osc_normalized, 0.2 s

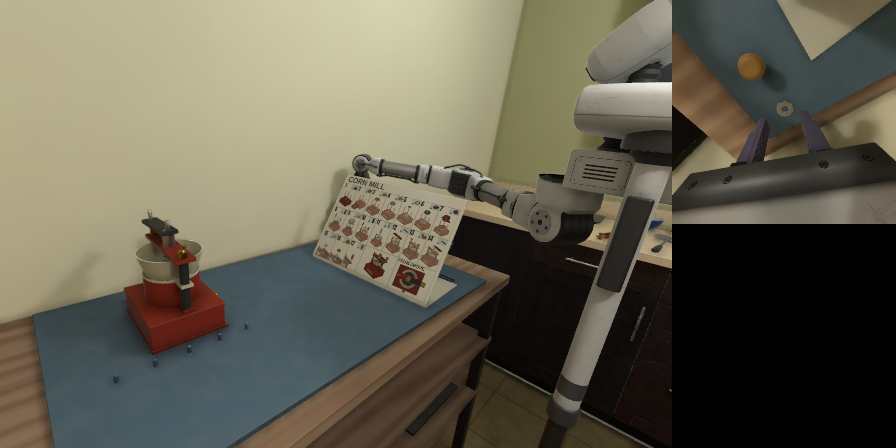R 896 -53 981, 0 0 -100, 39 92 0, 44. Base. Camera 111 942 1362, 64 -71 -30, -73 -68 7

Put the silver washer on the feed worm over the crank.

[0.026, -0.012, -0.077, -0.006, 0.004, -0.016, 0.21, 0.000, 0.000, 0.000]
